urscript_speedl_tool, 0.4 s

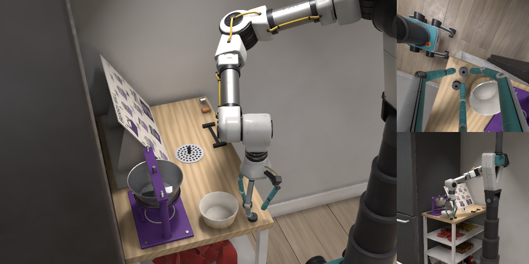R 119 1060 980, 0 100 0, -99 0 -13, 42, tips 0 -28 200, 23 13 200, -24 13 200. Base. Camera 1109, -2 62 79, 100 4 0

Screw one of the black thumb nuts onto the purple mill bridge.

speedl(in_tool([0.001, 0.004, 0.085, 0.00, 0.00, 0.00]), a=5)
rq_move(195)
set_thumb([0.000, 0.000, 0.000])
set_index([0.000, 0.000, 0.000])
set_middle([0.000, 0.000, 0.000])
set_base([0.000, 0.000, 0.000])
